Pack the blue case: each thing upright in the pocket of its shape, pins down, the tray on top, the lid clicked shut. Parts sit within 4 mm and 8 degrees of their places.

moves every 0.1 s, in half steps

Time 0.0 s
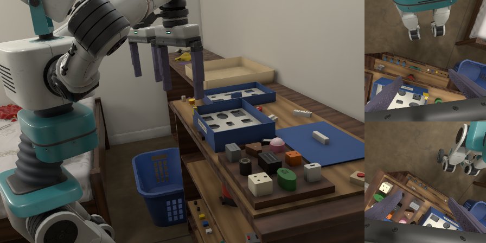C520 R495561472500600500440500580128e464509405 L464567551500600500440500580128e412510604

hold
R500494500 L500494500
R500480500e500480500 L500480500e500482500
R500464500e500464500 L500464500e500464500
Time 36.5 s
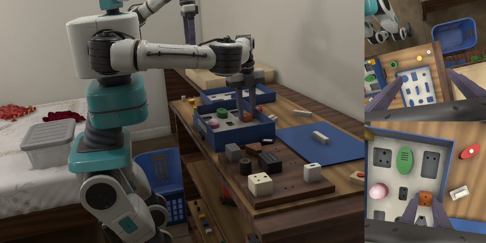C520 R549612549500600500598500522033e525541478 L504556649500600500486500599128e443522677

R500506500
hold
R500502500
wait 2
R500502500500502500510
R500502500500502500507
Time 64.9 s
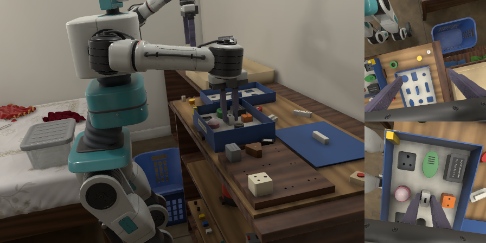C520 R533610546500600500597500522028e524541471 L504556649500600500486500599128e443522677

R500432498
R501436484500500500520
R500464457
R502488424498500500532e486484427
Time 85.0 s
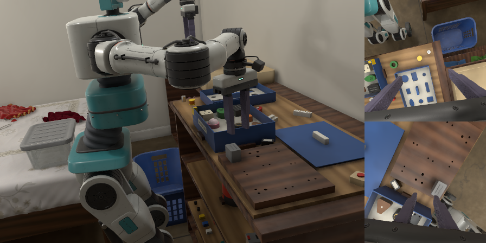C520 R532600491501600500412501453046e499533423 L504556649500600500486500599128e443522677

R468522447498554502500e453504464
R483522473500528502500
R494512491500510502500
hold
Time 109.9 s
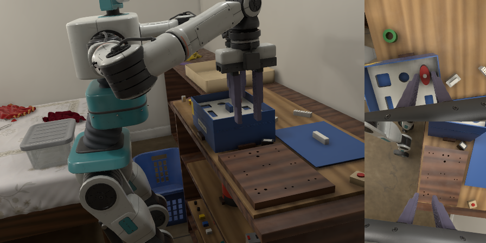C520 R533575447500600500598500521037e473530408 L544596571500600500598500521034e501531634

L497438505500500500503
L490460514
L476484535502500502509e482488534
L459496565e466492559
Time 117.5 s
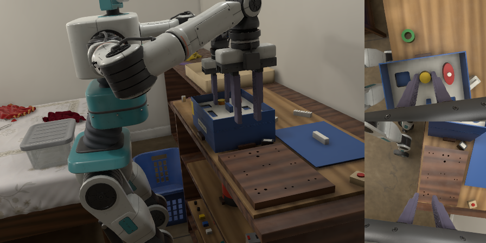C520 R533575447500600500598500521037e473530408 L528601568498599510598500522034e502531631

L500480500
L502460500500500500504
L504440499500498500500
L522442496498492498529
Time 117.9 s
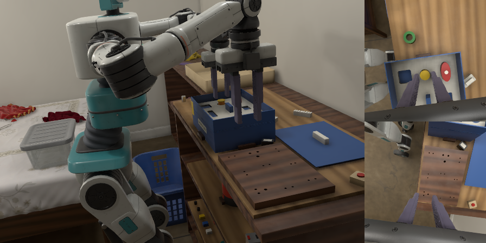C520 R533575447500600500598500521037e473530408 L528593568498599510597500523034e502527631

L557468491493480497500
L588490483487468498536e511494471
L612498479485458495500
L626500478486454490500
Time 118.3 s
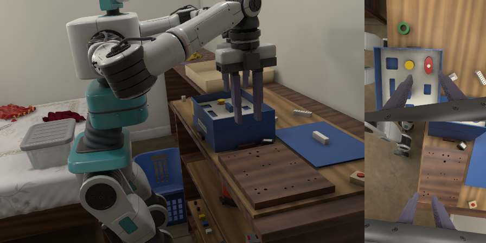C520 R533575448500600500598500521037e473530408 L546588565498600502590501544070e504525625

L630502477486454488500
L616506480488458488500
L589514487490468490500
L557532491494480491500
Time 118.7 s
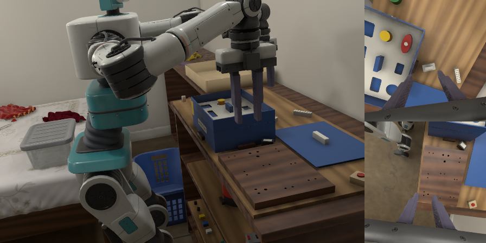C520 R533575447500600500598500521037e473530408 L569589561505600493573501568070e507528612

L528558497
L508578499e502532500
L502584500
L502570500
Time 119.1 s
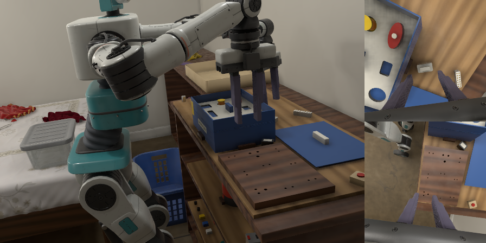C520 R533575447500600500598500521037e474530408 L573604560507599493571500571070e508535610

L500546500
L500522500
L500508500
hold
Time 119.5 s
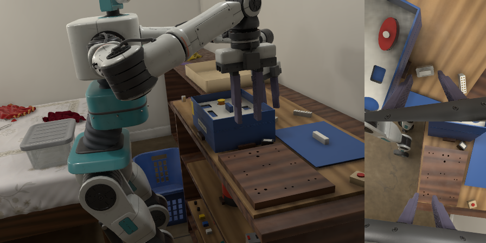C520 R533575448500600500598500521037e474530408 L573611560508599493571500571070e508538610

hold
L500506500
L500516500
L500532500
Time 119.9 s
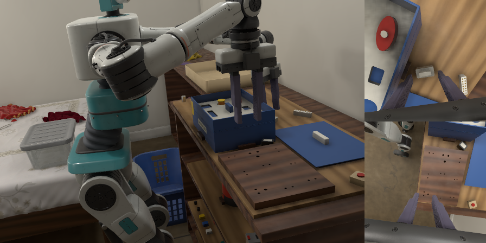C520 R533575448500600500598500521037e474530408 L573613560508599493571500571070e508539610

L500542500
L500534500
L500520500500500500460
L500510500500500500460
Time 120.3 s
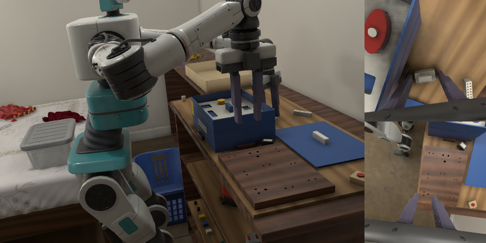C520 R533575447500600500598500521037e474530408 L573620560507599493571500571070e507543609

L500504500500500500460
L502500500500498500460
L500500500500498500490
L500500500500500500490
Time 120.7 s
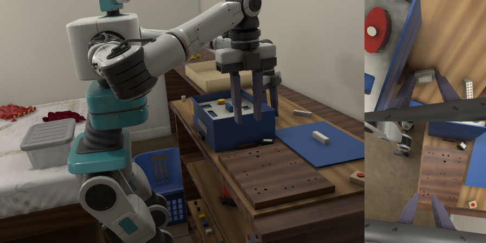C520 R533575447500600500598500521037e474530408 L573620560508599493570500571055e507543608

L500498500500500500490
L500486500
L500468500
L500434500
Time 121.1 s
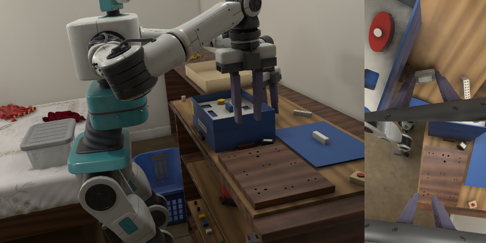C520 R533575447500600500598500521037e474530408 L573615560508599493570500571055e507542609

L500400500e503442507
L500380498
L495382495500496500500
L477408478500482500500
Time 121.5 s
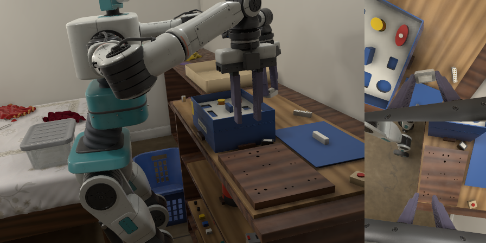C520 R533575447500600500598500521037e473530408 L573593560508599493569500572055e508529611

L457436457500466502500
L434468433500448502500
L419490416498434502500e499482484
L412500409498430500500
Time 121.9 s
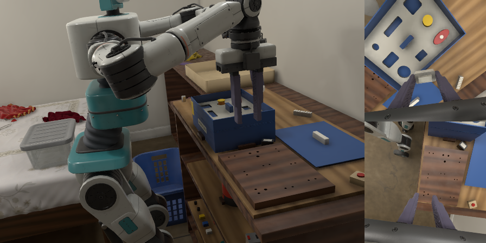C520 R533575447500600500598500521037e473530408 L557584544510599497532500595055e508524609

L412502409500428500500
L417512414500430502500
L424524423498438502500
L447544447498456500500
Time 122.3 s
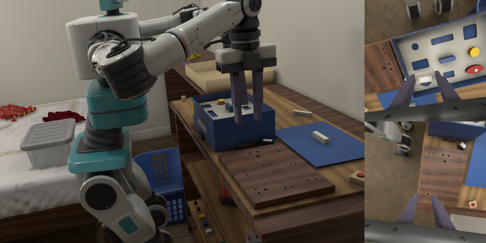C520 R533575447500600500598500521037e473530408 L540588526511599502485499599055e508523597

L472558473498476500500e501522482
L490550490
L497530496498498500500
L500514498
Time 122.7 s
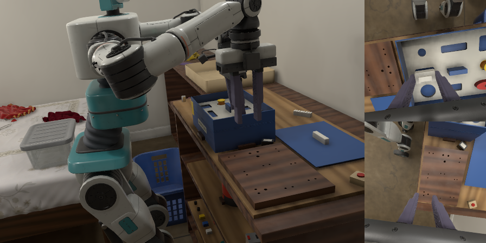C520 R533575448500600500598500521037e473530408 L538597524510599502478500598055e508527594

L500504500
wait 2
L500502500
L498506500
L498508500
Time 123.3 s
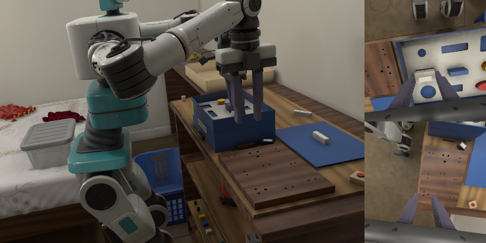C520 R533575447500600500598500521037e473530408 L538598524510599502478500598055e508528594

L498508500
L498510500500502500500
L500510500
L500508500
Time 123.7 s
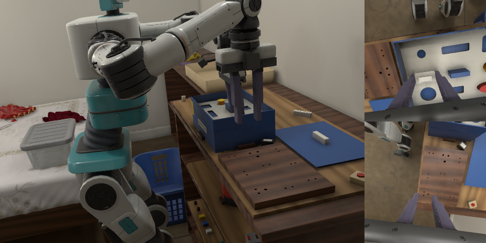C520 R533575447500600500598500521037e473530408 L537600524511599502479500598055e508529595

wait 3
L500500500500500500510
L500500500500500500506
hold
hold
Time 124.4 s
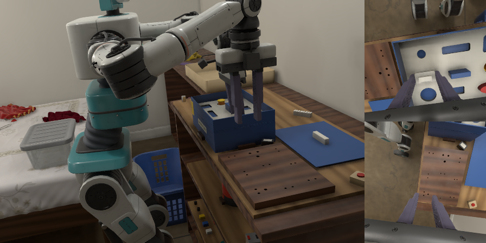C520 R533575447500600500598500521037e473530408 L537601524511599502479500598055e508530595

hold
hold
L500492500
L500480500
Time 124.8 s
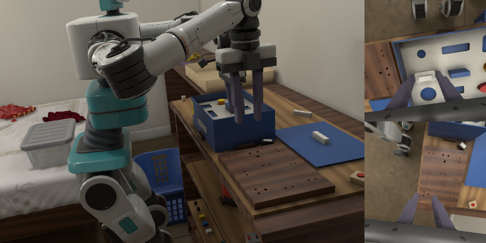C520 R533575447500600500598500521037e473530408 L537600524510599502479500598061e508529595

L500462500
L500442500
L497444507500502500491
L492466520500506502500
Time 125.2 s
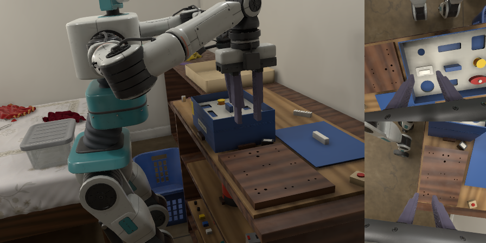C520 R533575447500600500598500521037e473530408 L537589525511599502481501598061e508524595

L484488546499516504475e501492551
L472498579500526508500e498498586
L460500601500534510477e490504610
L456500610500538512500e482508611
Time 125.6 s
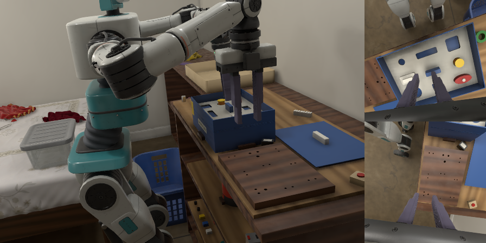C520 R533575448500600500598500521037e473530408 L530588543505600499501501600035e507524613

L454500614503540514500e474510609
L455502616503542514500e466510602
L455502616504540511500e458506600
L455500616504540511500
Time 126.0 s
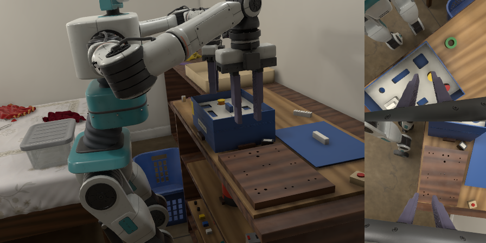C520 R533575448500600500598500521037e473530408 L520588568497600500531501595035e499526636

L455500616506540511500
L455502618508540513500
L458506620508540511500
L458514620508542511500
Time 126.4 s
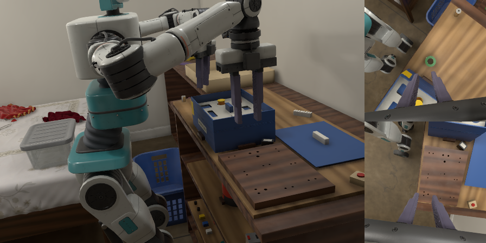C520 R533575447500600500598500521037e473530408 L511589593491599506558500581035e486528655

L457526618508542511500e425512567
L457536618510540510500e420508562
L458542620510540508500
L460542620509540506500
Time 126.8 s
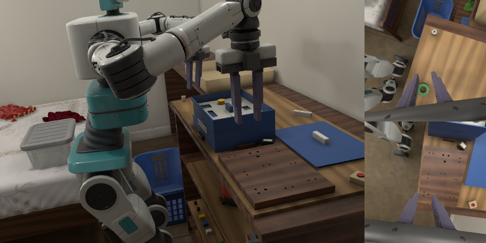C520 R533575447500600500598500521037e473530408 L502597619488598515580500560035e468531669

L460542620511540506500
L460544620511540506500
L461542615511538506500
L464538609511536504500
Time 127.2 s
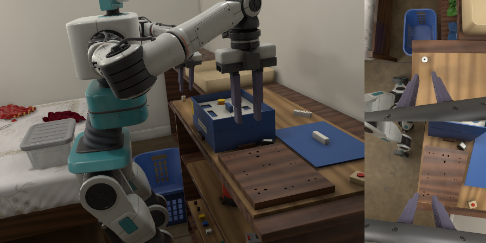C520 R533575448500600500598500521037e473530408 L493606645490596525594501534035e446534677

L472530587511530502500
L484518554506520501500
L492508524504510499500
L498504509
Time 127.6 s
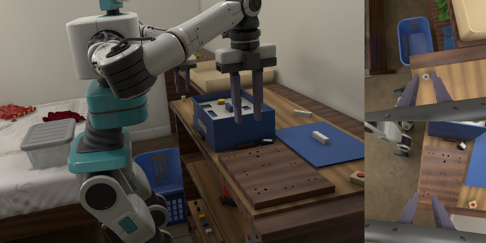C520 R533575447500600500598500521037e473530408 L490610655494595530598500522035e434534678

hold
hold
hold
L502506498
L504514497
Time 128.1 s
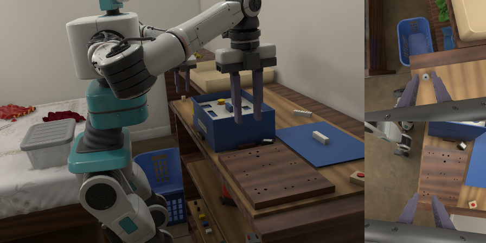C520 R533575447500600500598500521037e473530408 L490611655494595530598499522035e434534678

L502530498
L500540500
L500534500
L500522500500500500465
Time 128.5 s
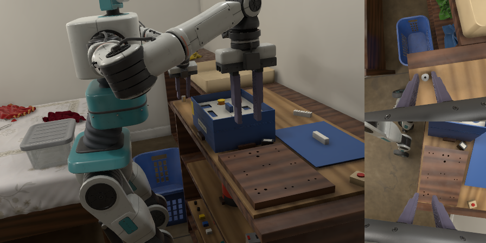C520 R533575448500600500598500521037e473530408 L490618655493595531598500522035e436535678

hold
hold
hold
hold
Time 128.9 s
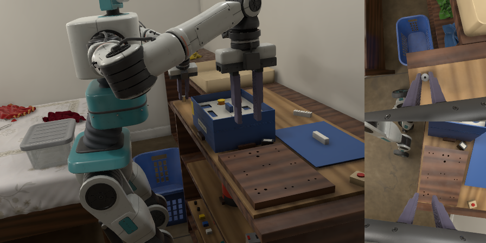C520 R533575448500600500598500521037e473530408 L490619655493595530598500522019e436536678

hold
L500498500
L500488500
L500472500
L501438496500498500500
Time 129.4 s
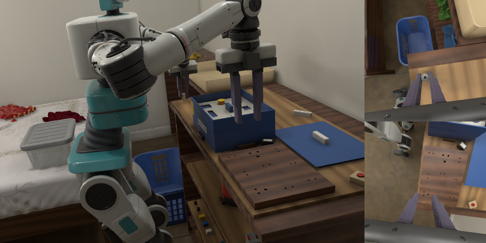C520 R533575448500600500598500521037e473530408 L490614655494595530598500522019e436535678

L503406485500492500500
Re500500502 L510388453498480502500e546476495
L517386419498466502500e591472487
L523404396500456502500e623466473
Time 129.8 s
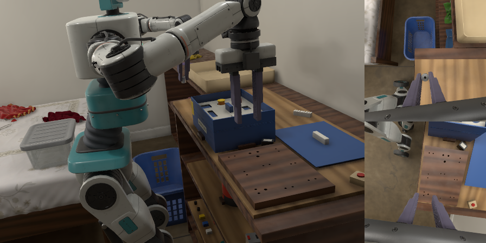C520 R533575448500600500598500521037e473530408 L493591642489595528592499539019e444531677

L524430381500450502500e631454459
L527462375500446502500e624438446
L527486373498446502500e612438434
L527498373498446500500e598452428
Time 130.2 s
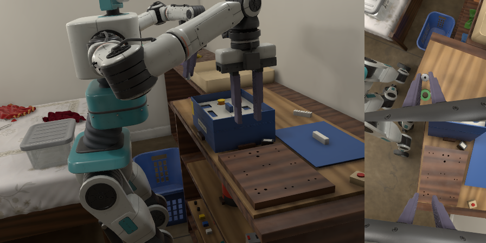C520 R533575447500600500598500521037e474530408 L499583616478595522570500571019e471519666

L527500373498446500500
L529502372498446500500
L529502372498446498500
L528502370498446498500e562492421
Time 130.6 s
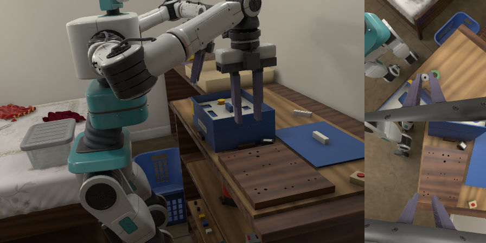C520 R533575448500600500598500521037e474530408 L505583589471595512537499593019e489515650

L530502370498446498500e556492418
L530502370498444500500e550494417
L530502370498444500500e544502418
L531502372498446498500e538512420
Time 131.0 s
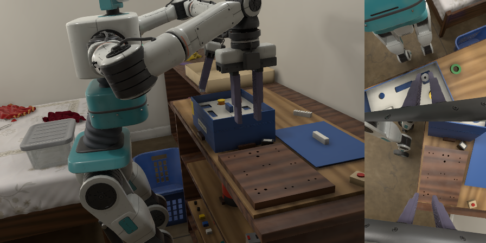C520 R533575447500600500598500521037e473530408 L511583561468595500498499600019e500514631

L533502372498446498500e531510419
L532502370498446498500e525502416
L533504372498446498500e520502413
L532516378498448498500e515506416
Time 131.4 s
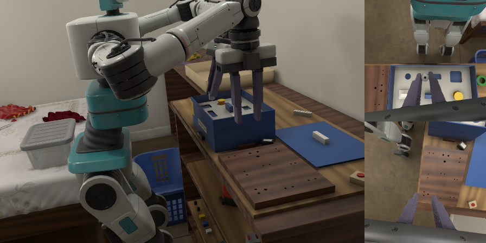C520 R533575447500600500598500521037e474530408 L518584534471595488460499592019e506515613

L529530393498454498500
L521550427498468498500
L513560459498482498500
L505550483
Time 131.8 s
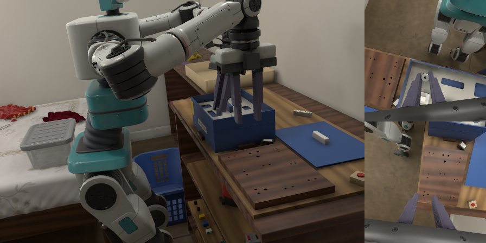C520 R533575448500600500598500521037e474530408 L521594520474595482443500582019e507520601

L501530496
hold
hold
hold
L500502500
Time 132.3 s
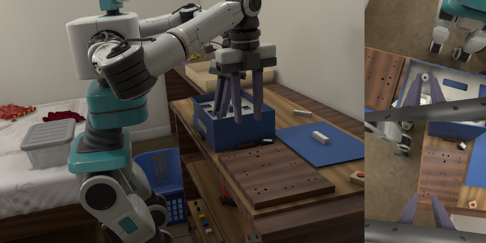C520 R533575447500600500598500521037e473530408 L522596520475595482443501582019e508522601

L502506500
L502510500
L500510500
L500508500
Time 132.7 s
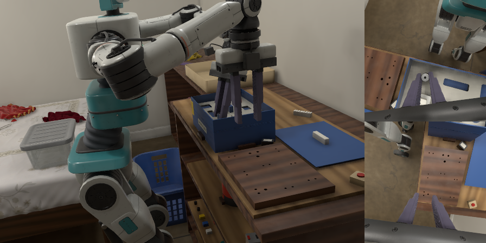C520 R533575447500600500598500521037e473530408 L522598520475595482443500582019e508523600

L500508500
L500510500
L500510500
L500506500
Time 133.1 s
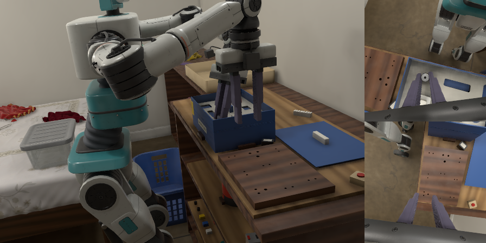C520 R533575448500600500598500521037e473530408 L522600520475595482443500582019e508524600

hold
hold
L500502500500500500510
L500502500500500500506
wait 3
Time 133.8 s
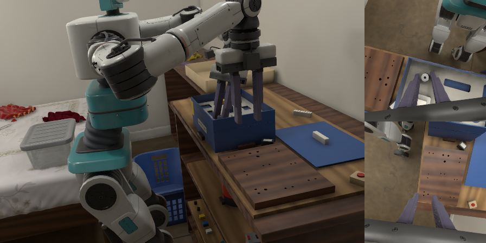C520 R533575447500600500598500521037e473530408 L522600520475595482443500582025e508524600

hold
L500492500
L500480500
L500452502
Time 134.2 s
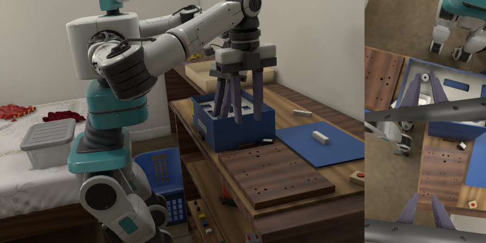C520 R533575447500600500598500521037e473530408 L522598520475595482443500582025e508523600

L501416504e493454505
L498398521e488438521
L494404552504500497500
L488430586505500495500
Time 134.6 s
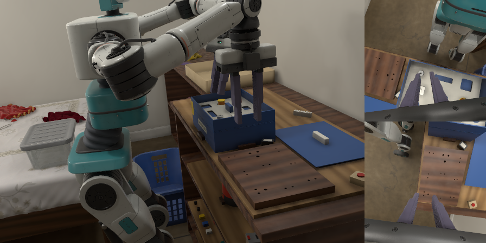C520 R533575447500600500598500521037e474530408 L521577528477596483442501582025e505512606

L487466612505500493500
L485490627507500493500
L484500631507500493500e458486612
L482504634507500493500e449488607
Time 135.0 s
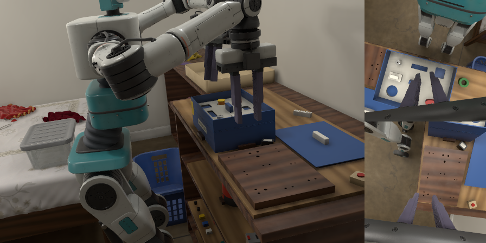C520 R533575447500600500598500521037e473530408 L518574555483598486442502581025e498507629

L482502634509502492500
L484504633509502494500
L484502631509500494500
L484502631509500492500e421510586
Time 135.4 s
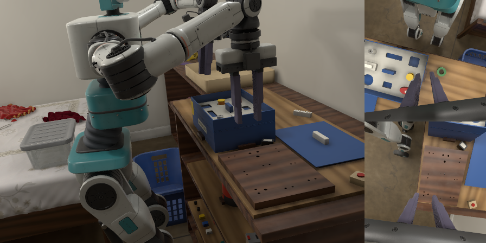C520 R533575447500600500598500521037e473530408 L514574584489599491442501582025e484508651

L484502631509500492500e414514581
L484504633509500492500e412520572
L484504633509500492500e408526564
L484502629509500492500e408530554
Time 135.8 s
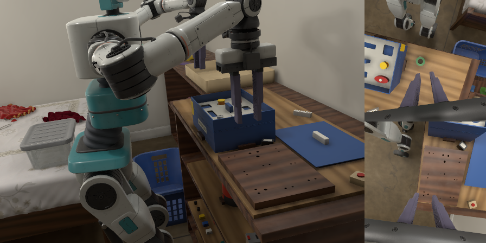C520 R533575448500600500598500521037e473530408 L511574612497600496442501582025e464512668

L485502625509500494500e412530543
L489502602507500495500
L492502567
L496502533
